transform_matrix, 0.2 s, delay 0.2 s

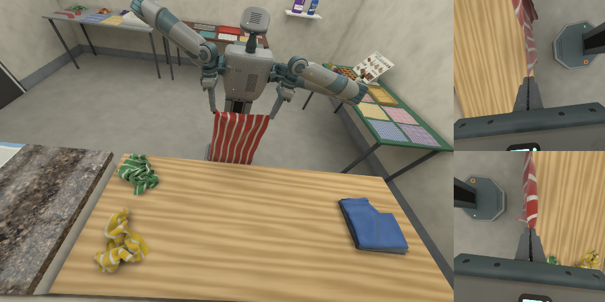R 456 -175 1205, 14 14 -98, 99 -9 13, 3. L 457 140 1204, 14 -14 -98, -99 0 -14, 2. Base. Camera 1180 -114 1752, -63 4 -77, -6 99 11
right matrix: 0.069 0.988 0.141 0.456 0.986 -0.090 0.144 -0.175 0.155 0.129 -0.980 1.205; gripper: 0.003
left matrix: -0.021 -0.990 0.143 0.457 -0.990 0.001 -0.140 0.140 0.138 -0.144 -0.980 1.204; gripper: 0.002
base: 0.000 0.000 0.000

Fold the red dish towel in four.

right matrix: 0.069 0.988 0.141 0.456 0.986 -0.090 0.144 -0.174 0.154 0.129 -0.980 1.160; gripper: 0.006
left matrix: -0.021 -0.990 0.141 0.457 -0.990 0.001 -0.140 0.141 0.138 -0.143 -0.980 1.158; gripper: 0.000
